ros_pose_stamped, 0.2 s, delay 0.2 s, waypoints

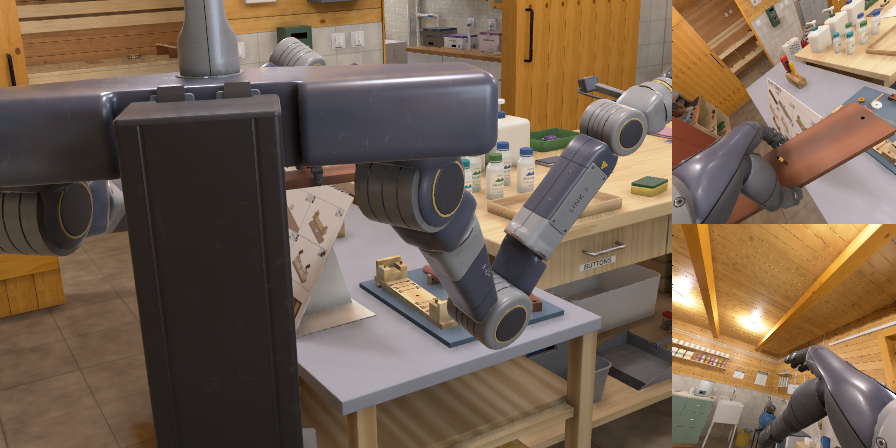R 347 -735 1318, 47 -84 -28, -14 -38 91, 96, tips 15 -12 123, 21 106 124, 4 106 125, -13 107 122, -28 104 102. L 579 -125 1150, 3 -13 -99, -98 -21 0, 65, tips 16 -11 124, 23 -92 127, 6 -90 125, -10 -42 56, -22 -42 51. Base. Camera -786 -62 1494, 95 -7 -31, -9 -99 -5
right_pose: {position: {x: 0.3467, y: -0.7355, z: 1.3184}, orientation: {x: 0.795, y: 0.077, z: 0.240, w: 0.551}}
right_gripper: {position: 0.0960}
right_thumb: {thumb_x: 0.0149, thumb_y: -0.0120, thumb_z: 0.1231}
right_index: {index_x: 0.0211, index_y: 0.1057, index_z: 0.1242}
right_middle: {middle_x: 0.0040, middle_y: 0.1063, middle_z: 0.1253}
right_ring: {ring_x: -0.0125, ring_y: 0.1067, ring_z: 0.1216}
right_little: {little_x: -0.0281, little_y: 0.1044, little_z: 0.1022}
left_pose: {position: {x: 0.5793, y: -0.1246, z: 1.1504}, orientation: {x: 0.775, y: -0.628, z: 0.053, w: 0.043}}
left_gripper: {position: 0.0650}
left_thumb: {thumb_x: 0.0155, thumb_y: -0.0106, thumb_z: 0.1245}
left_index: {index_x: 0.0233, index_y: -0.0916, index_z: 0.1275}
left_middle: {middle_x: 0.0065, middle_y: -0.0898, middle_z: 0.1251}
left_ring: {ring_x: -0.0105, ring_y: -0.0424, ring_z: 0.0559}
left_little: {little_x: -0.0218, little_y: -0.0416, little_z: 0.0512}
base: {forward: 0.0000, left: 0.0000, turn_left: 0.000}

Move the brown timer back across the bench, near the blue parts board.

right_pose: {position: {x: 0.3468, y: -0.7346, z: 1.3189}, orientation: {x: 0.797, y: 0.078, z: 0.238, w: 0.549}}
left_pose: {position: {x: 0.5794, y: -0.1238, z: 1.1510}, orientation: {x: 0.776, y: -0.627, z: 0.052, w: 0.041}}
left_gripper: {position: 0.0510}
left_thumb: {thumb_x: 0.0166, thumb_y: -0.0307, thumb_z: 0.1226}
left_index: {index_x: 0.0234, index_y: -0.0886, index_z: 0.1281}
left_middle: {middle_x: 0.0063, middle_y: -0.0724, middle_z: 0.1224}
left_ring: {ring_x: -0.0107, ring_y: -0.0426, ring_z: 0.0555}
left_little: {little_x: -0.0212, little_y: -0.0410, little_z: 0.0518}
base: {forward: -0.0375, left: -0.1174, turn_left: 0.192}
